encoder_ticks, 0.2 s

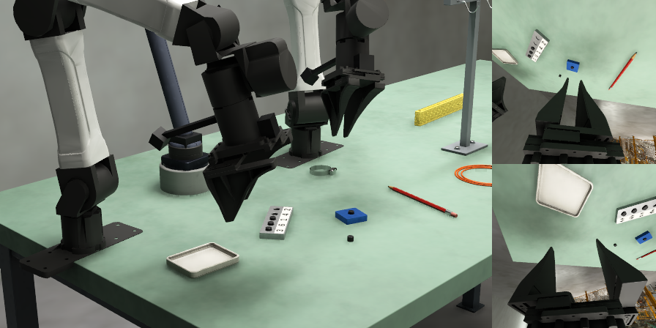R joints 18 -10 117 56 86 -6, 299 -214 951, 24 16 -96, -42 91 4, 75. L joints 36 -14 117 52 82 9, 262 116 978, 26 -36 -89, 51 84 -19, 20. Camera 1009 -1049 1369, -60 73 -31, 77 63 -1
2252,1938,3384,2683,3022,1980,75,2456,1887,3379,2637,2979,2149,20

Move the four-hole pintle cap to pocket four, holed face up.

2204,1939,3384,2683,3022,1984,75,2540,1971,3334,2607,2999,2135,20
